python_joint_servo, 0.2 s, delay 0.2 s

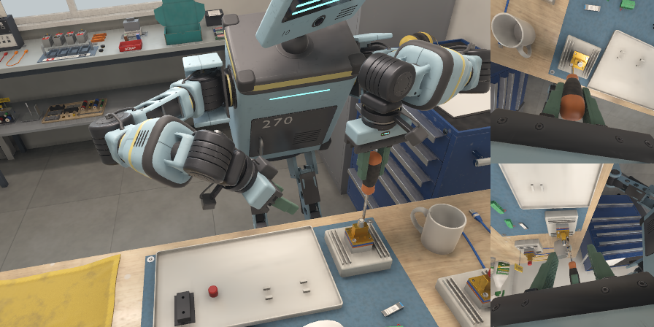R joints 125 45 -83 88 -49 82 -58, 516 -147 226, -16 64 -75, -97 -23 0, 50. L joints 134 16 -82 83 -74 105 -104, 498 44 240, 0 1 -100, 9 -100 -1, 29. Torso joints 411. Base. Camera 1041 -293 740, -78 11 -61, 20 98 -7
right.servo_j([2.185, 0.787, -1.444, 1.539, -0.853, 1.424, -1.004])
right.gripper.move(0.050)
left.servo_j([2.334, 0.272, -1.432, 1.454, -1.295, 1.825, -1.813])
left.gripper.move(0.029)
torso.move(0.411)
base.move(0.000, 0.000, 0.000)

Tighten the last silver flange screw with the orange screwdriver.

right.servo_j([2.184, 0.787, -1.444, 1.539, -0.853, 1.424, -1.004])
left.servo_j([2.398, 0.271, -1.523, 1.444, -1.231, 1.764, -0.899])
left.gripper.move(0.001)
